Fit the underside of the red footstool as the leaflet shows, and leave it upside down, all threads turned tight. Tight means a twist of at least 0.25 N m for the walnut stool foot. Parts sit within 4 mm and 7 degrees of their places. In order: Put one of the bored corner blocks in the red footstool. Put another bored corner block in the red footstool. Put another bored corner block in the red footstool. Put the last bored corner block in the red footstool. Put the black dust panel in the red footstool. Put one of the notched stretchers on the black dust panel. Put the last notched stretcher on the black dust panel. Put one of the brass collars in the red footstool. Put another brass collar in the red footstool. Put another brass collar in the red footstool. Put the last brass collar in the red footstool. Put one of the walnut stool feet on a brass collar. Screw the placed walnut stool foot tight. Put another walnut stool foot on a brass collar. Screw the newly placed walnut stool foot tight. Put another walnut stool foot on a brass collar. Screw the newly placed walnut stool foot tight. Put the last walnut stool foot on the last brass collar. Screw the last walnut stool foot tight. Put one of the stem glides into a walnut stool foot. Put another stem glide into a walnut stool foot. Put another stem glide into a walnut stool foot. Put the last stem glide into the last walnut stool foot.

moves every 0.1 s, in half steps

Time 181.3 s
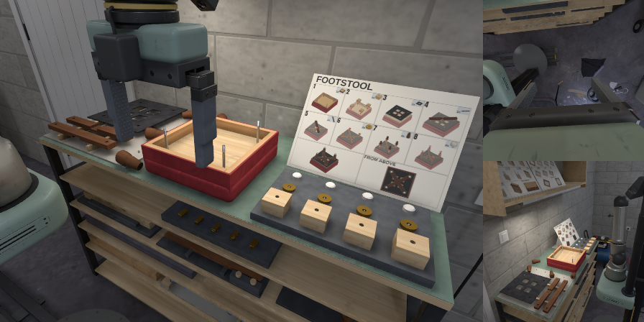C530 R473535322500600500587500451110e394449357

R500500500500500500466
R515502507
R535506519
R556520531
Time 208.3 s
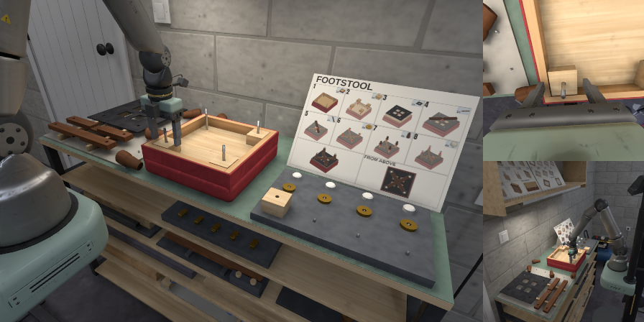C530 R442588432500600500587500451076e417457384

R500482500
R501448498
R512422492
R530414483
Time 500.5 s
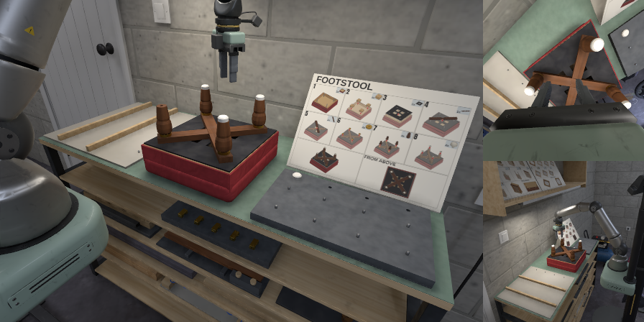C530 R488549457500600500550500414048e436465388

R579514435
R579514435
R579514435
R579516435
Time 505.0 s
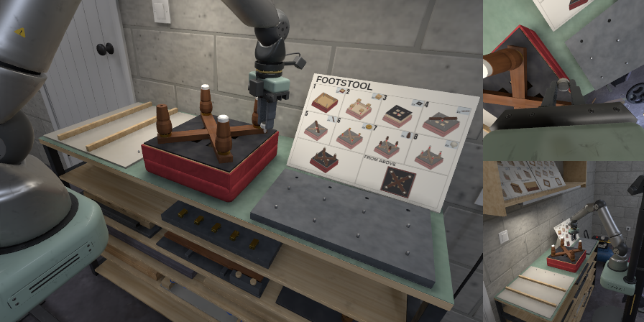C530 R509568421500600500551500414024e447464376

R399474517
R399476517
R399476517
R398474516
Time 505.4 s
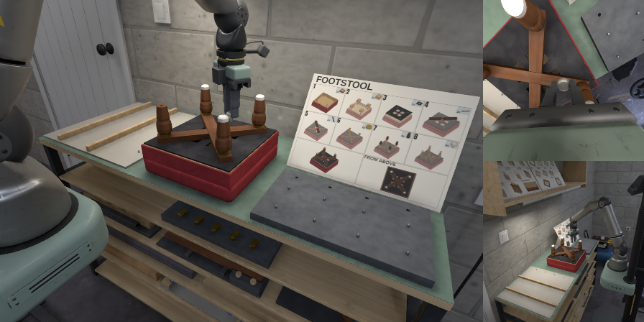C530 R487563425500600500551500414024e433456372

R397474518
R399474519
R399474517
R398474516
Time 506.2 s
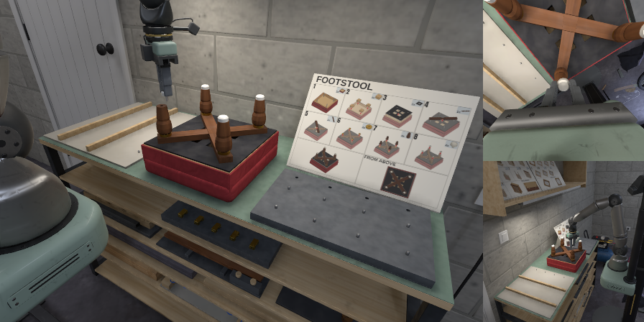C530 R446552432500600500551500414024e412448361

R473494505
hold
hold
hold
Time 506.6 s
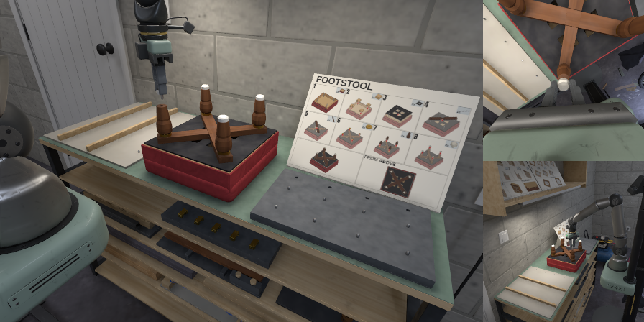C530 R443552432500600500551500414024e411448360

R496510498
R495520496
R497520497
R498516499
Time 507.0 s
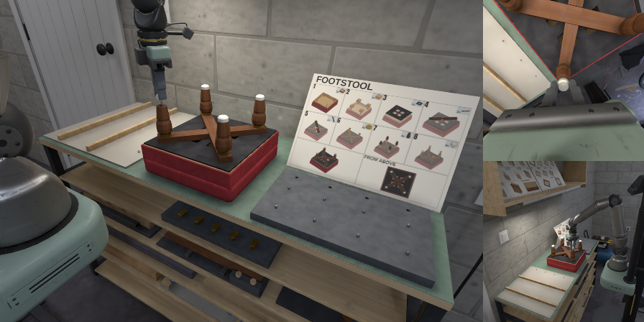C530 R442555432500600500551500414024e411448361

R500516500
R500518500
R500520500
R500518500
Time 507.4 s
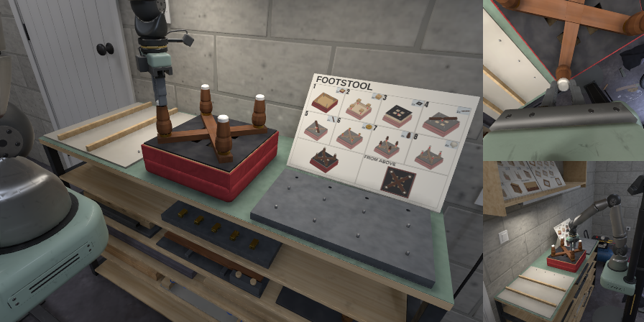C530 R442559432500600500551500414024e412449363

R500512500
R500504500
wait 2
R500504500500500500536
hold
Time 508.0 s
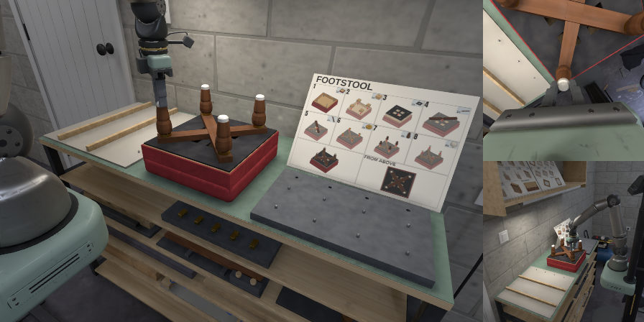C530 R442560432500600500551500414029e413449364

hold
hold
R500482500
R499454497
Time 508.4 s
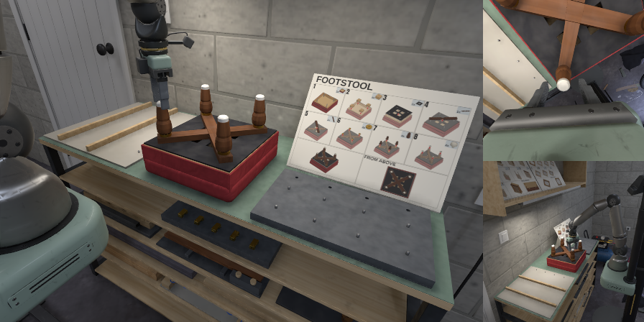C530 R442559432500600500551500414060e412449363

R492438483
R483436461
R474446442
R468462430
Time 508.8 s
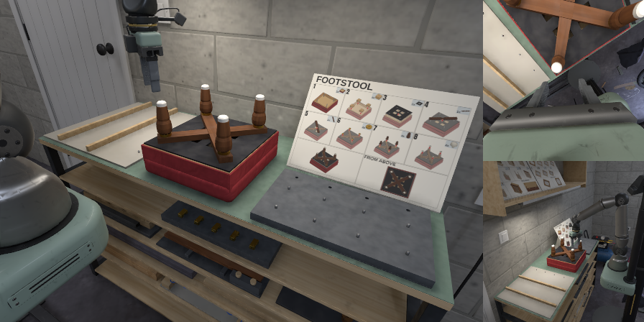C530 R439547426500600501551500414060e405446350

R470476436
R479484451
R487492470
hold
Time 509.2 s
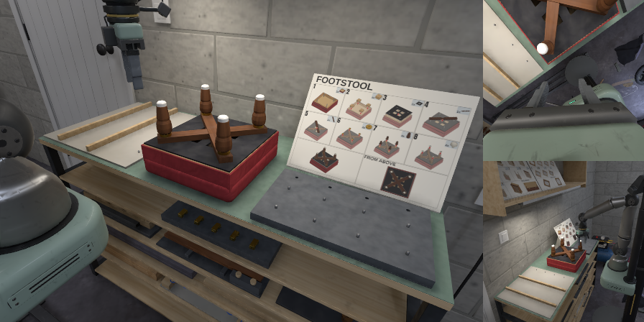C530 R433542413500600501551501414060e398446338

hold
hold
R500498500
hold
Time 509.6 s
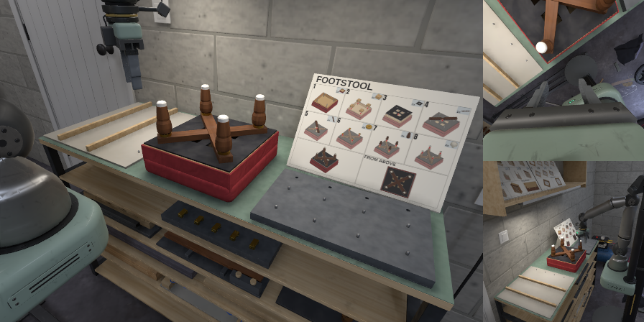C530 R433542413500600500551500414060e398446338

R500500500
hold
hold
hold
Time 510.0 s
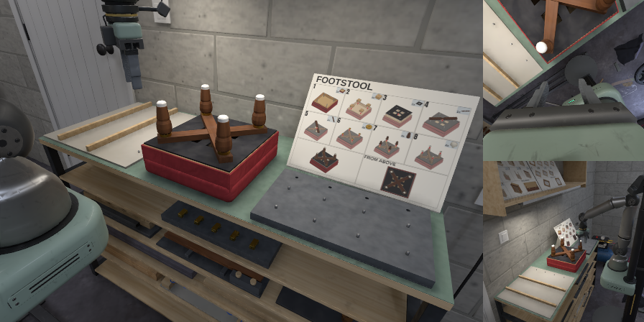C530 R433542413500600500551500414060e398446338

hold
hold
hold
hold
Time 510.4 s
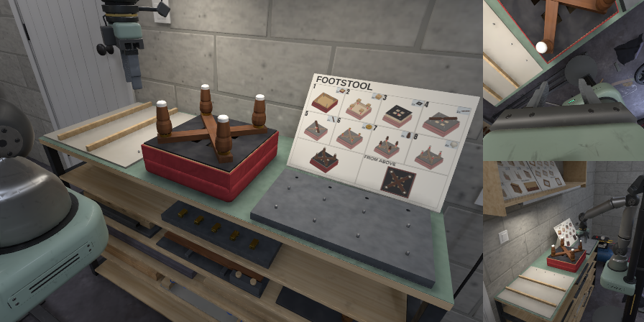C530 R433542413500600500551500414060e398446338

done
